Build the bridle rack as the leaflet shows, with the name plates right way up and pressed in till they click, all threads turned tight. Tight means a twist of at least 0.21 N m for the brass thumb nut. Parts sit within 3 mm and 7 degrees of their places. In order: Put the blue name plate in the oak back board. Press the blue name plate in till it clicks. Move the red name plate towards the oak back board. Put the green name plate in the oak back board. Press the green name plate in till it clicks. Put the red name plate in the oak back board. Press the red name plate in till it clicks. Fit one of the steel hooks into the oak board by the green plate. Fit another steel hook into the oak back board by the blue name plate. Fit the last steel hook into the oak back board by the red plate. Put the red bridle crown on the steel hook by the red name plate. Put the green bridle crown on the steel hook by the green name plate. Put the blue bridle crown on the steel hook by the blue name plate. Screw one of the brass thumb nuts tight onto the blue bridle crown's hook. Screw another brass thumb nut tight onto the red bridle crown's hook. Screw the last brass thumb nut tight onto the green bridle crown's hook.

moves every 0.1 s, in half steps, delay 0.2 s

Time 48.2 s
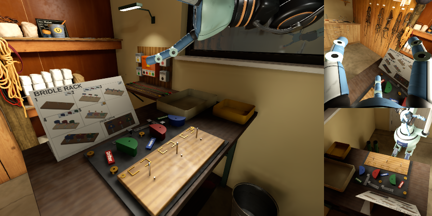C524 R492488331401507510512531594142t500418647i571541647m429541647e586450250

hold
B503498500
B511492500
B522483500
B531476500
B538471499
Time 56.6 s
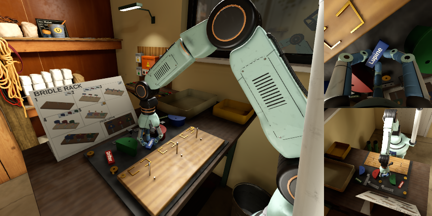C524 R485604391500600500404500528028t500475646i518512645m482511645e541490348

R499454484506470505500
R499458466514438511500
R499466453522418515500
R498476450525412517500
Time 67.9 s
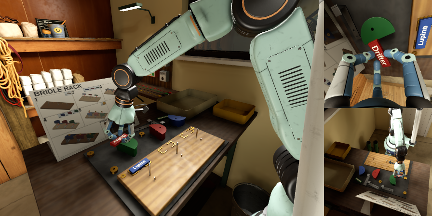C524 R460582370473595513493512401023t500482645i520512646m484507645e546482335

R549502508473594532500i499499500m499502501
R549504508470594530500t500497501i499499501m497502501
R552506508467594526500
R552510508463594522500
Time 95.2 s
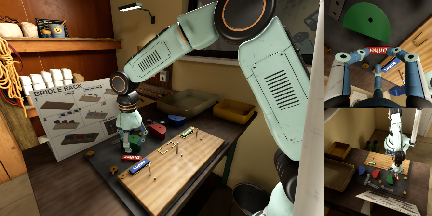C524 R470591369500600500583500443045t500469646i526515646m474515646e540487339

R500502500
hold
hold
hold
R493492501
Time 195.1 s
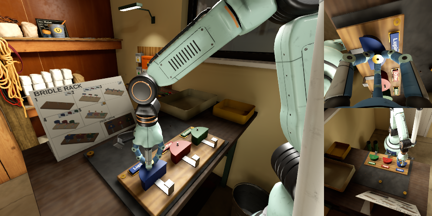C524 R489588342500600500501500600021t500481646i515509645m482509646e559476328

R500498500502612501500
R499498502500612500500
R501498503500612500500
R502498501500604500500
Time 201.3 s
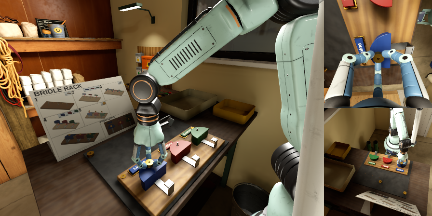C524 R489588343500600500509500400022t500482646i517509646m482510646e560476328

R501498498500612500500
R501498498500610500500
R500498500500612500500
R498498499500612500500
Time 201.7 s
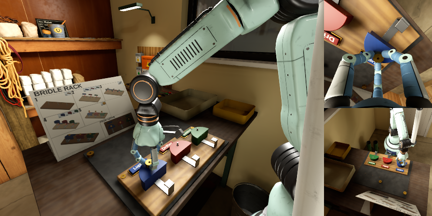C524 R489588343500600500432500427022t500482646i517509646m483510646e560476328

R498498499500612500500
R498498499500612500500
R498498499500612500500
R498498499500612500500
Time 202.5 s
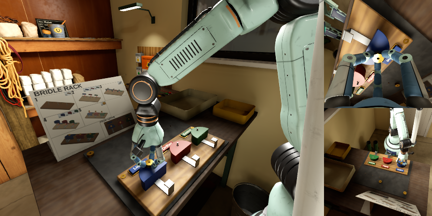C524 R489588342500600500434500575022t500482646i517509646m482509646e560476328

R497498501500612500500
R497498501500612500500
R497498501502614501500
R499498502502612501500
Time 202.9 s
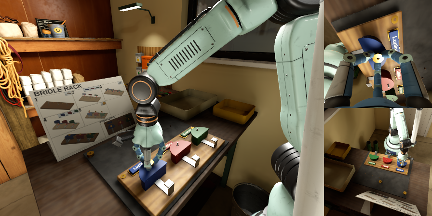C524 R489588342500600500511500599022t500482646i516509646m482509646e559476328

R499498502500610500500
R499498502500612500500
R499498502502612501500
R499498502502604501500
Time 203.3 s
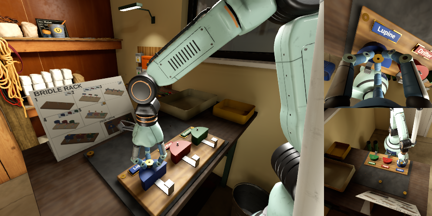C524 R489588343501600500581500559022t500482646i516509646m482509646e559476328

R499496502500566500500
R499496502500524500500
hold
hold
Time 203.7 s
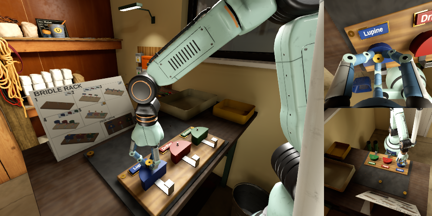C524 R489588343500600500600500502022t500482646i516510646m482510646e559476328

R499498502500496500500t500505498i493496497m508496497
R500498500500488500500t500502499i498499499m503499499
R500498500500450500500t500499500i501501500m499500500
R500498500500410500500t500497500i503501500m497502500
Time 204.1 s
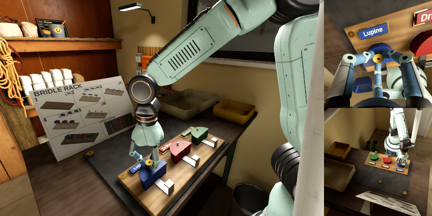C524 R489588343500600500600500503022t500482646i516510646m482510647e559476328

R500498500500392500500t500496500i503501500
R500500500500388500500
R501500498500388500500t500497500
R501500498500386500500i501501500
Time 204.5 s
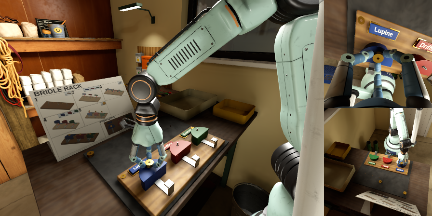C524 R489587343500600500578500563029t500479646i519511646m479511647e559476328

R501500498500386500500t500498501i502501501
R501500498500388500500
R500500500500388500500i501500500
R502500501500388500500m500501500
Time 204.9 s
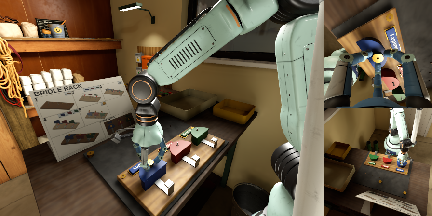C524 R489587342500600500504500600032t500476646i521512647m479512647e560476328

R502500501500390500500
R501500498501388498500
R500500500501386498500
R502500501498388499500
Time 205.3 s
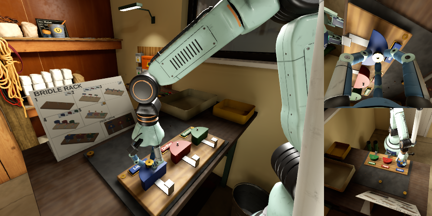C524 R489587342499600500429499570033t500475647i521512646m479512647e560476328

R502500501498388499500
R502500501500390500500
R500500500500388500500
R499500502500388500500
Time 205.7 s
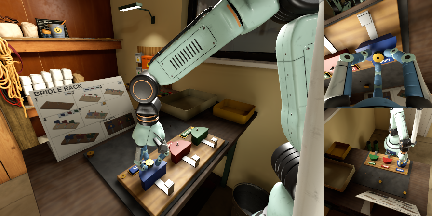C524 R489587342500600500400500494033t500475647i521512646m479513647e560476328

R499502502500388500500
R499500502500388500500
R500500500500388500500
R500500500502388501500
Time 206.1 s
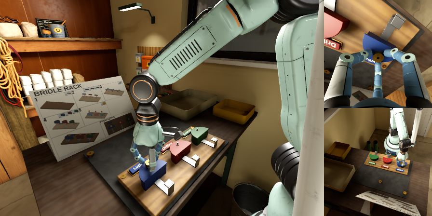C524 R489588343500600500437500422033t500475647i521512646m479513647e560476328

R500500500502388501500
R499500502500388500500
R499500502500388500500
R499500502500388500500
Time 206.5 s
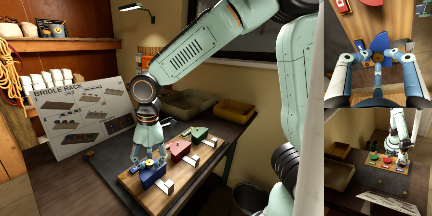C524 R489587343500600500516500401033t500475647i521512646m479513647e560476328

R498500499500388500500
R498500499500394500500
R500500500500434500500
R500500500500476500500
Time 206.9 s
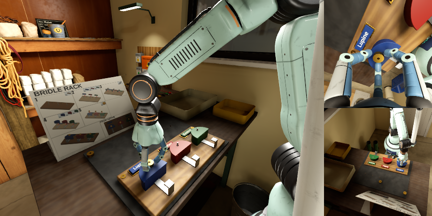C524 R489588343500600500583500445033t500475647i521512646m479513647e560476328

hold
hold
hold
hold
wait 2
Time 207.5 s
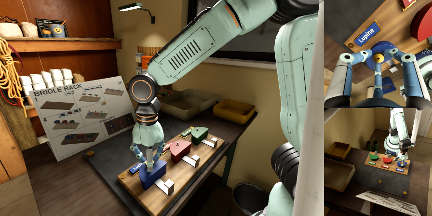C524 R489588343500600500593500462033t500475647i521512646m479513647e560476328

hold
Rt500506500i496498500m504497500
R500502500500502500500
R500502500500504500500t500506500m505497500
R500500500500514500500t500504500i496498501m501500500
R502500501500550500500t500502499i498499499m503498498
R502500501500588500500t500505497i494497497m508495496
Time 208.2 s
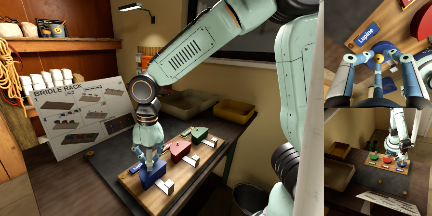C524 R489588343500600500591500460025t500481647i518511647m481511647e559476328

R502500501500608500500t500506497i493496496m509493496
R500500500500612500500t500507497i492496496m509492496
R500498500500610500500t500507497i491496496m510492495
R502498501500612500500t500508496i490495495m510491494
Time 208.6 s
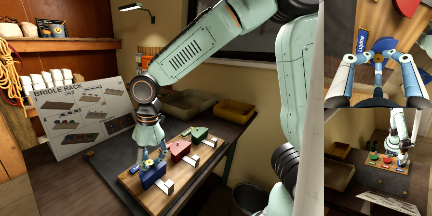C524 R489588343500600500548500412022t500482646i517510646m483511647e560476328

R502500501500612500500
R501498498500612500500
R501498498501612498500
R500498500500614500500
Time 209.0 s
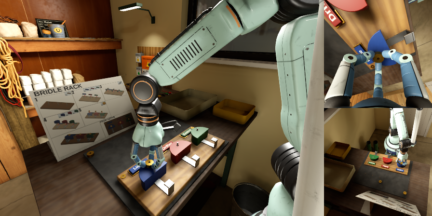C524 R489588343499600500468500405022t500482646i517510646m483511646e560476328

R500498500500612500500
R501498498500612500500
R501498498500612500500
R500498500500612500500
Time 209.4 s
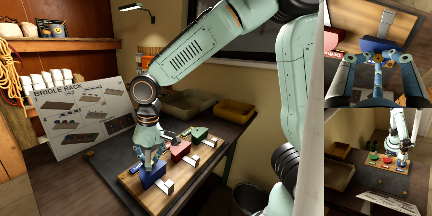C524 R489588343500600500408500460022t500482646i517509646m483511646e560476328

R498498499500612500500
R498498499500612500500m509491495
R498498499499612502500
R498498499499612502500
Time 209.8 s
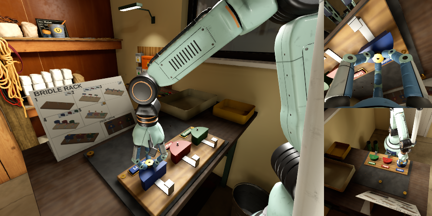C524 R489588342500600500409500541022t500482646i517509646m483510646e560476328

R500498500500612500500
R500498500500612500500
R498498499500612500500
R499498502500612500500
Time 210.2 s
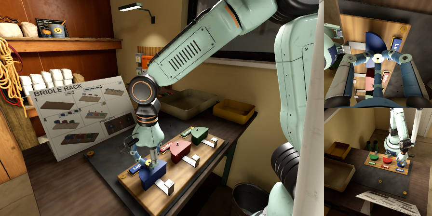C524 R489588342500600500470500595022t500482646i516509646m482510646e559476328

R499498502502612501500
R500498500502612501500
R500498500500612500500
R499498502500612500500
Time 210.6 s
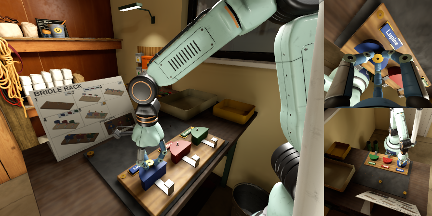C524 R489588343500600500550500587022t500482646i516509646m482510646e559476328

R499498502500612500500
R499498502502604501500
R499498502502566501500
R498498499500524500500i492494496m510491495
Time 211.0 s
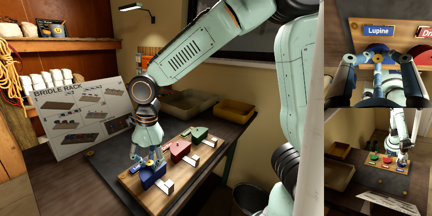C524 R489588343500600500598500522022t500482646i516510646m482510647e559476328

hold
hold
Rt500506498i494496497m508493496
R499498502500488500500t500502499i498499499m503498499
R499498502500448500500t500499500i501501500m499501500
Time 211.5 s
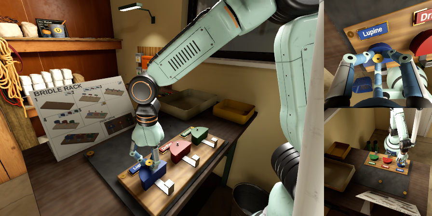C524 R489588343500600500600500502022t500482646i516510646m482510647e559476328

R498498499500410500500t500497500i503501500m497502500
R499498497500392500500t500496500i504501500m497502500
R501500498500388500500i503501500
R501500498500386500500t500497500m499501500
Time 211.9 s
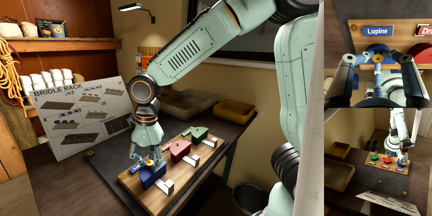C524 R489588343500600500593500536025t500480646i517511646m480511647e559476328

R501500498500388500500t500498500i502501500
R500500500500388500500t500498500
R500500500500388500500
R501500498498388499500
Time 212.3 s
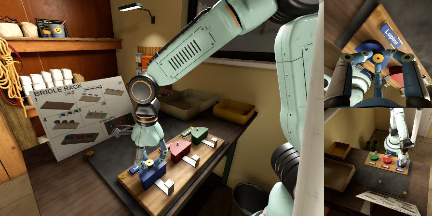C524 R489588342500600500535500594032t500476646i520512646m478512647e560476328

R503500499498388499500
R502500501500388500500
R502500501500388500500
R500500500500386500500
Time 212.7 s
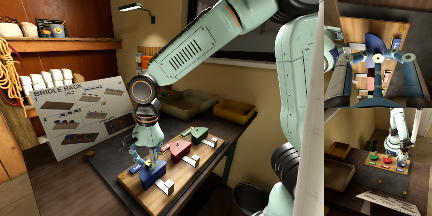C524 R489588342500600500454500589033t500475646i521512646m478512647e560476328

R500500500500388500500
R502500501500390500500
R502500501500388500500
R502500501500386500500
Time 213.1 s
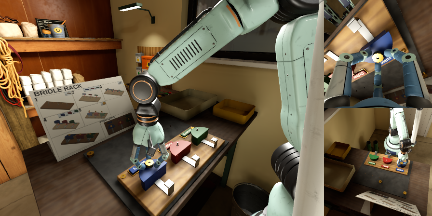C524 R489588342500600500403500526033t500475646i521512646m478512647e560476328

R499502502501388498500
R499502502501388498500
R500500500500388500500
R500498500500388500500
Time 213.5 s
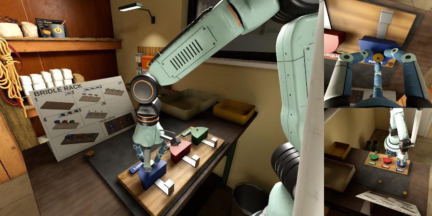C524 R489588343500600500416500446033t500475646i521512646m478512647e560476328

R499500502500388500500
R499500502500388500500
R499500502500388500500
R500500500500388500500
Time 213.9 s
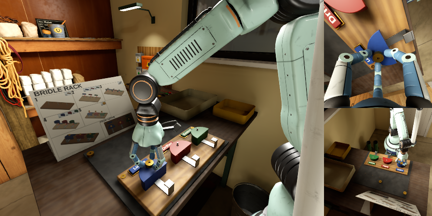C524 R489588343500600500485500401033t500475646i521512646m478512647e560476328

R498500499500388500500
R498500499500388500500
R500500500500396500500
R500500500500436500500
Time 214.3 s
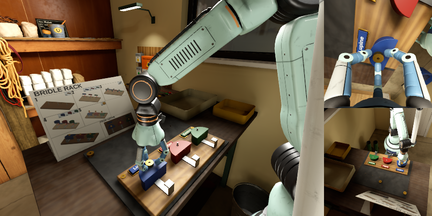C524 R489588343500600500563500422033t500475646i521512646m478512647e560476328

R500500500500476500500
hold
hold
Rt500505500i496498500m505497499
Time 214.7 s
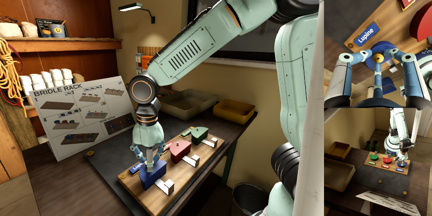C524 R489588343500600500593500462033t500475646i521512646m478512647e559476328

R500500500500502500500t500510500i492495500
R500500500500506500500t500505500
R500500500500514500500t500505500i496498500m502499500
R500500500500550500500t500503498i497498498m504498498
R500500500500590500500t500509496i490495495m511493495
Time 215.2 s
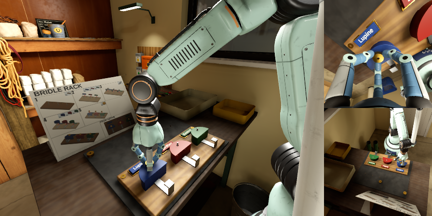C524 R489588343500600500592500460023t500481647i517510647m482510647e559476328

R502500501500608500500t500514493i482491490m517489490
R502500501500612500500t500515493i481491489m518488489
R501498498500614500500t500514493
R501498498500612500500i482492490m518488490
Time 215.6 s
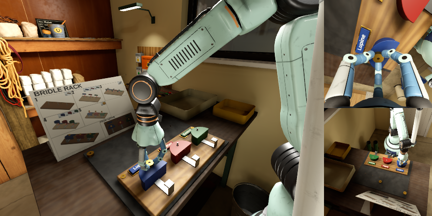C524 R489588343500600500557500418021t500483646i516508646m483511646e560476328

R501498498502612501500i481493490
R501498498500614500500m517487490
R498498499500614500500
R498498499500612500500
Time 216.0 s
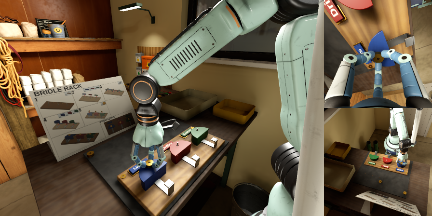C524 R489588343500600500477500403020t500483646i516508646m483511646e560476328

R498498499500612500500
R498498499500612500500
R498498499500612500500
R497498501502614501500
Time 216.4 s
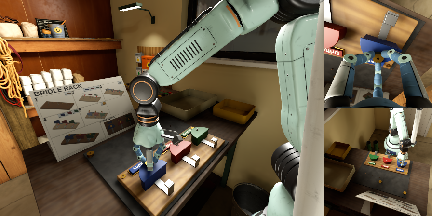C524 R490588342500600500412500453020t500483646i516508646m483510646e560476328

R497498501502614501500
R497498501499614502500i480495490
R497498501499614502500
R497498501500614500500
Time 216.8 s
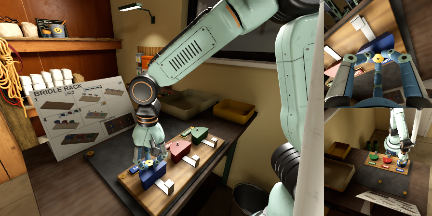C524 R489588342500600501406500534020t500483646i516507646m483510646e560476328

R497498501500612500500i478498490m515484490
R499498502500606500500i477500490m513481490
R499498502502568501500
R499498502502528501500i477503490m510477490
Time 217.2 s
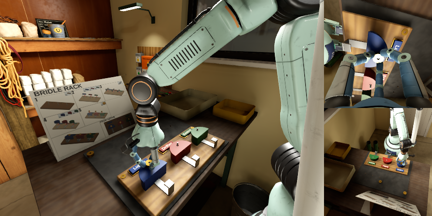C524 R489588342500600500462500592021t500483646i518504646m486515646e559476328

R504498500500506500500i481501491m510476489
R504498500m510475489
hold
R504498500500506500500t500515493i483501492m510474489
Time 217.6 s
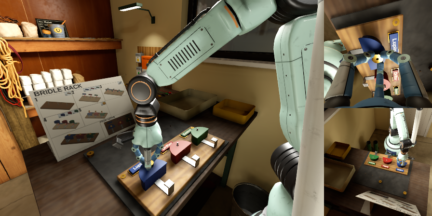C524 R488588342500600500492500600019t500482646i514507645m486515646e559476328

R504498500500538500500
R504498500500572500500
R504498500500588500500i483502493
R503498499500586500500i481504492
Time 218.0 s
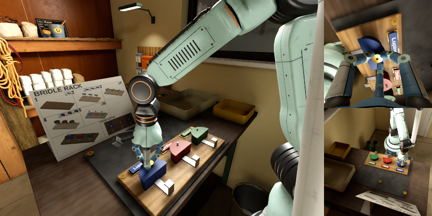C524 R488588343500600500503500600019t500482646i513507645m486515646e559476328

R500500500500554500500
hold
hold
hold
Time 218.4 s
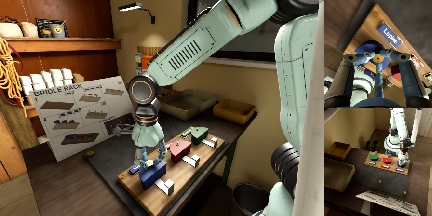C524 R489588343500600500554500584020t500483646i517504645m484513646e559476328

Rt500507497i489501496m508489495
Rt500499500i500499500m501500500
Rt500498500i502502500m498501500
Rt500496500i503503500m496501500
Rt500493500i505507500m493501500
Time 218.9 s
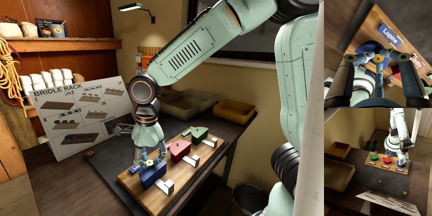C524 R489588342500600500554500584022t500482646i518503645m485514646e559476328

Rt500493500i505508501m492500500
Rt500496500i502506501m496498500
Ri500504501m499498500
Rm501498500
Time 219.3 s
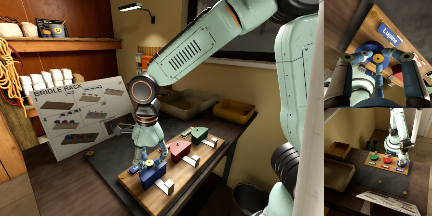C524 R489588343500600500555500583034t500475647i522509646m478516647e560476328

hold
hold
R500476504500496500500t500499500i501501500m499500500
R498454513501486503500
R495462538508456511500
